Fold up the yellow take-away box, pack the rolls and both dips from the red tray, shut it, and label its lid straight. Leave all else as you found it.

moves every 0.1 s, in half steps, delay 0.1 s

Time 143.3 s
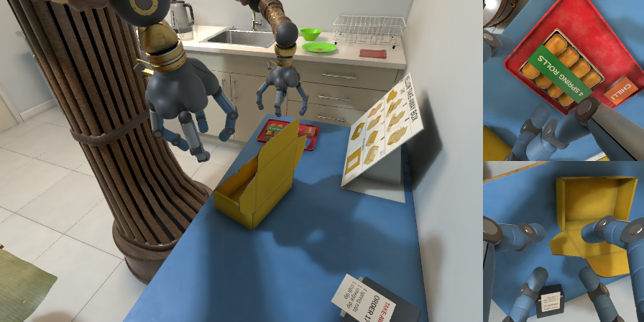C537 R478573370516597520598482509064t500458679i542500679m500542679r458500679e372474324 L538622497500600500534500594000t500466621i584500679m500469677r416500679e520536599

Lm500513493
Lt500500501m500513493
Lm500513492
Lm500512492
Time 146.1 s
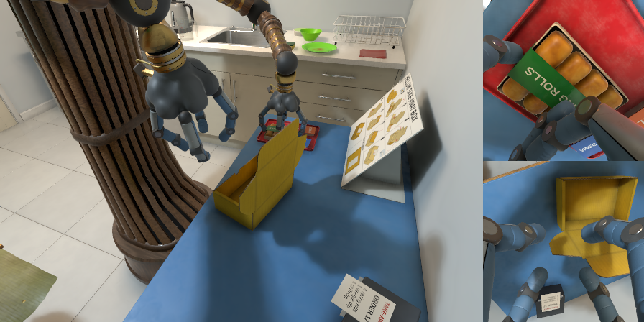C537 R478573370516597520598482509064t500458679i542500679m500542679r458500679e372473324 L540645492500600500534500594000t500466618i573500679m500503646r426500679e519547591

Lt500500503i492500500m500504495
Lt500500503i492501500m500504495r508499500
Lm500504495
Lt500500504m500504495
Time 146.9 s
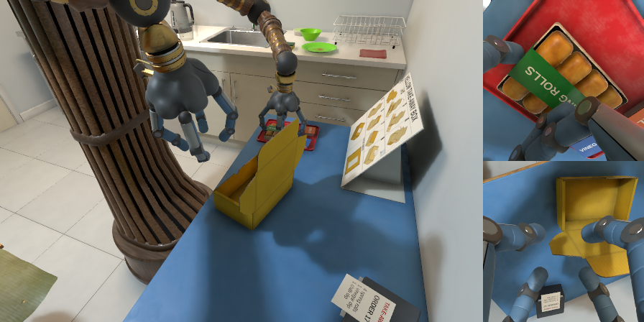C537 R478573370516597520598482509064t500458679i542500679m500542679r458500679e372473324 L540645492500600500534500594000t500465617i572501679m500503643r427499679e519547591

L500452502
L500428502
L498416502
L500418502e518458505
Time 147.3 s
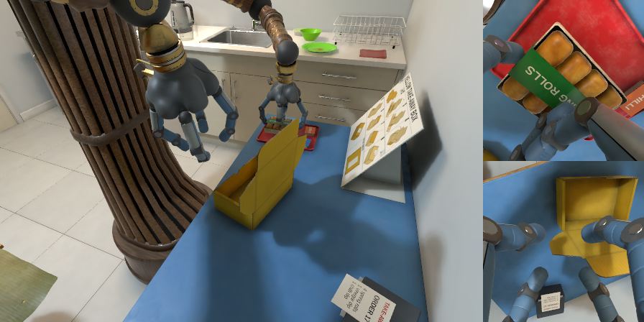C537 R478573370516597520598482509064t500458679i542500679m500542679r458500679e372473324 L540634492500600500535500594000t500465618i572501679m500503643r427499679e520544593

L500432502
L498460502
L498486502
hold
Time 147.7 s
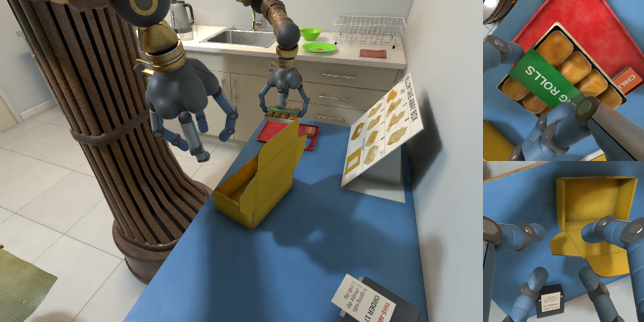C537 R478573370516597520598482509064t500458679i542500679m500542679r458500679e372474324 L539622492500600500534500594000t500465617i572501679m500503643r427499679e522537594

hold
hold
hold
hold
L498500500
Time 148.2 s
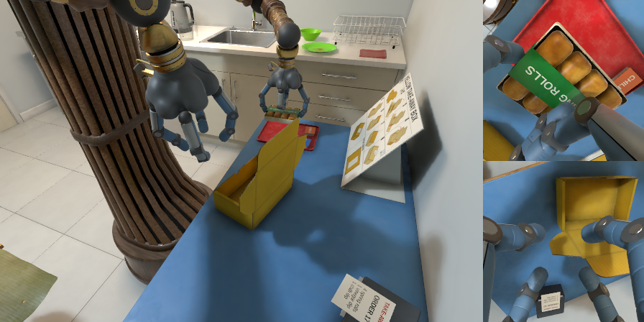C537 R478573370516597520598482509064t500458679i542500679m500542679r458500679e372474324 L540622492500600500534500594000t500465617i572501679m500503643r427499679e522537594

hold
L498498502
hold
hold
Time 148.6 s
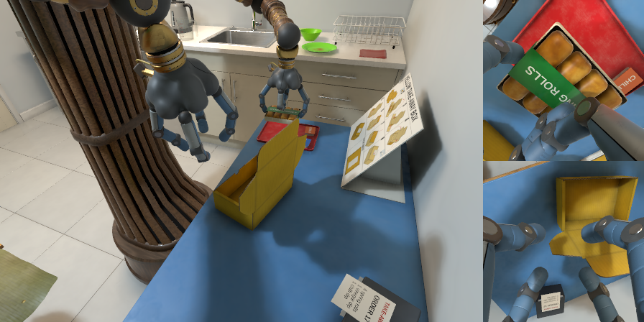C537 R478573370516597520598482509064t500458679i542500679m500542679r458500679e372474324 L539622492500600500534500594000t500465618i572501679m500503643r427499679e522537594

L497496486500486500500
L494494468500474500500
L491494457500468500500
L491494453500464500500
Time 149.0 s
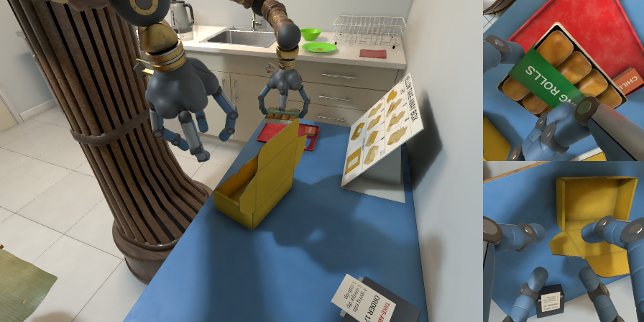C537 R478573370516597520598482509064t500458679i542500679m500542679r458500679e372474324 L539622487500600500522500598000t500465617i572501679m500503643r427499679e523539591

L493496451500462500500
L493494451500462500500
L491494453500464498500e511516451
L491494453500464498500e509516452
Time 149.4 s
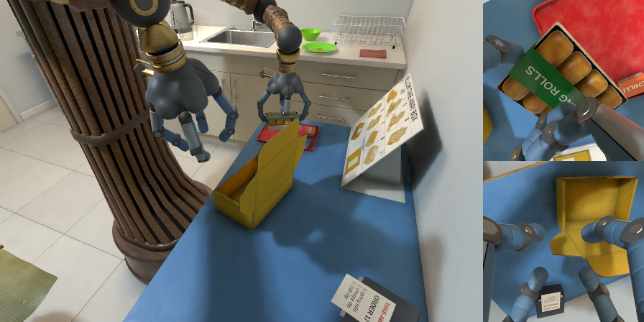C537 R478573370516597520598482509064t500458679i542500679m500542679r458500679e372473324 L537621476499600500493500600000t500465617i572501679m500503643r427499679e525544581

L493494453498464500500e505520452
L493494453498462500500e505520452
L491494455500462500500
L491492453500464500500
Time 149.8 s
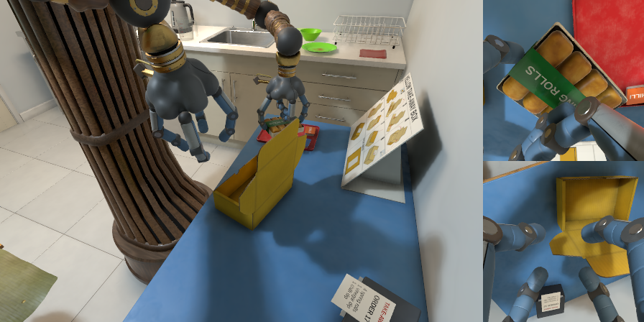C537 R478573370516597520598482509064t500458679i542500679m500542679r458500679e372474324 L536620466500600500465500594000t500465617i572501679m500504642r427499679e526548571

L493494453500464498500
L493494453498462498500
L493494453498462500500
L491494451498464500500
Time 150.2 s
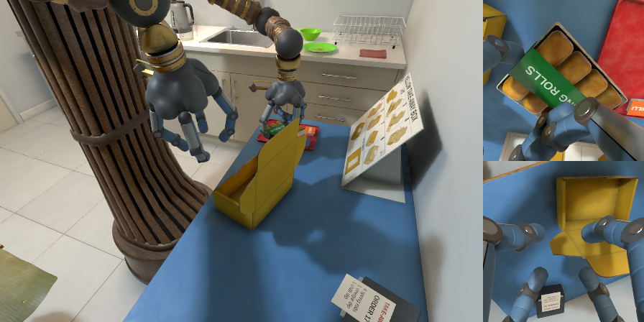C537 R478573369516597520598482509064t500458679i542500679m500542679r458500679e372474324 L535619455500600500440500580000t500465617i572501679m500504643r427499679e527553560

L480494439500468498500e500508434
L467496426500472500500e501504420
L453500415498482500500e498506414
L446502410e494506409
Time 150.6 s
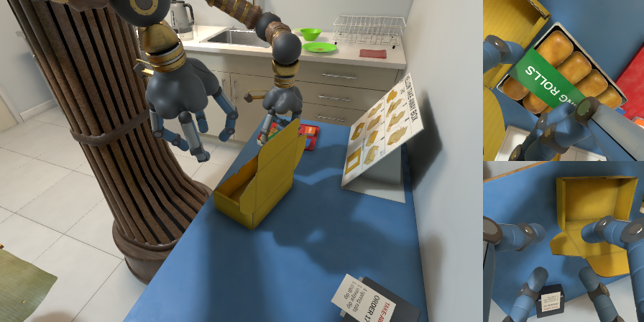C537 R478573370516597520598482509064t500458679i542500679m500542679r458500679e372473324 L530619440499600500423499564000t500465617i572501679m500504642r427499679e526555546

L442502412e492500407
L440502412e488498405
L440502412e484496405
L439502414e480494406
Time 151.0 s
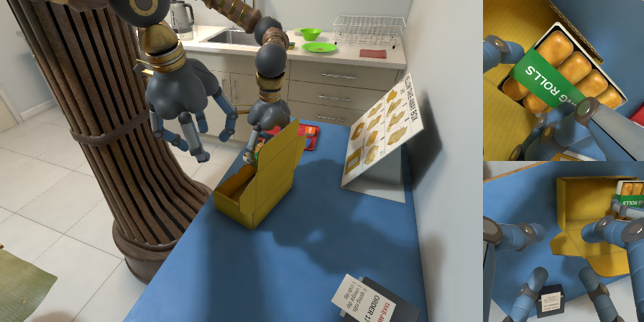C537 R478573370516597520598482509064t500458679i542500679m500542679r458500679e372473324 L517620419500600500422500563000t500465617i572501679m500504643r427499679e524555526

L447500422e477494416
L458500437498500500500e480494431
L476500466
hold
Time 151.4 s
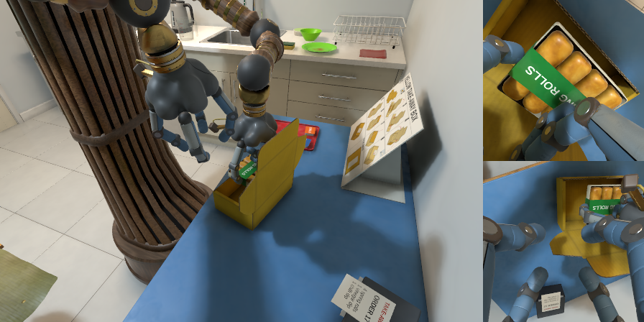C537 R478574369516597520598482509064t500458679i542500679m500542679r458500679e373473324 L506621403500600501422499563000t500465617i572501679m500504643r428499679e520554507

hold
hold
hold
hold
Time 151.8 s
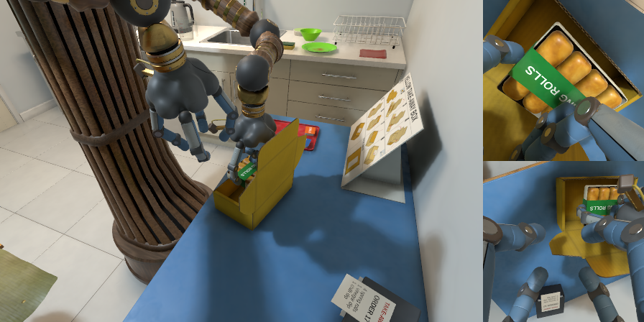C537 R478573370516597520598482509064t500458679i542500679m500542679r458500679e373473324 L506621403500600500422500563000t500465617i572501679m500504642r428499679e520554507

L500526502
L504554502
L504570504500502500500
L502570504e484520495
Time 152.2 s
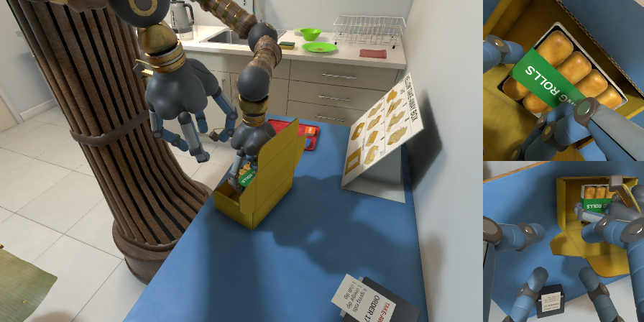C537 R478573369516597520598482509064t500458679i542500679m500542679r458500679e372473324 L507629403500600500422500563000t500465617i572501679m500504643r428499679e518557507

L500562504
L500546502
L498536502
L498528502
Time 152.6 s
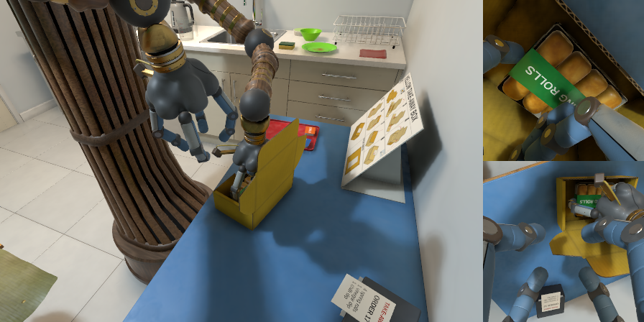C537 R478573370516597520598482509064t500458679i542500679m500542679r458500679e372473324 L507642403499600500423499564000t500465616i572501679m500504642r428499679e515561507

L500514504
L498502504
hold
hold
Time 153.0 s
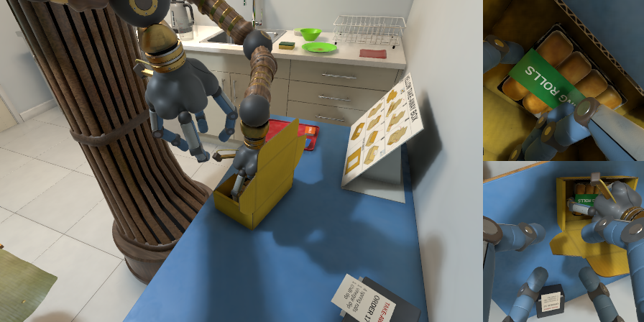C537 R478573370516597520598482509064t500458679i542500679m500542679r458500679e372473324 L507645403500600500423500564000t500465617i572501679m500504642r428499679e514563507

Li506500500m500504494r493500500
Lt500501504i508500500r492500500
Li508500500r492500500
Lt500501504m500504495r496500500
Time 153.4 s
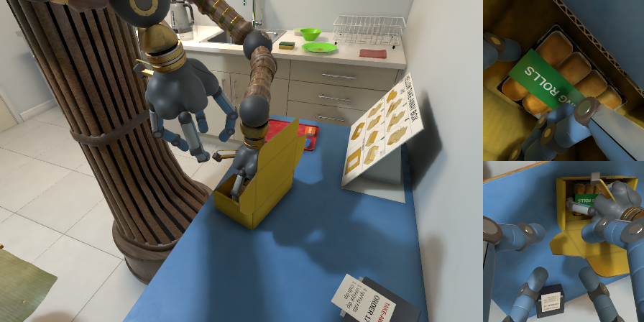C537 R478573370516597520598482509064t500458679i542500679m500542679r458500679e373473324 L507645403500600500423500564000t500465616i578501679m500504641r422499679e514563507

Lt500500506i501500500r500501500
hold
Lt500501505
Li499499500
Lt500501505
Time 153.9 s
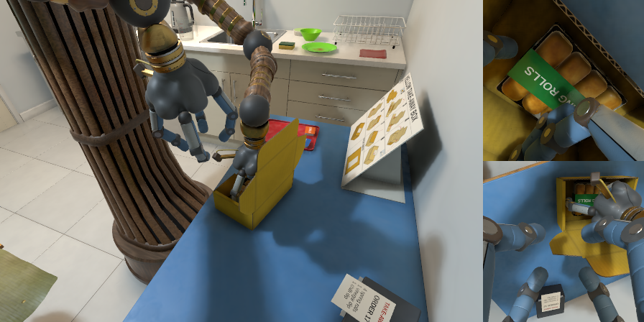C537 R478573370516597520598482509064t500458679i542500679m500542679r458500679e372473324 L507645403500600500423500564000t500465616i580501679m500504641r420500679e514563507

Lt500501504m500504495
hold
Lt500501506
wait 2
L500498502
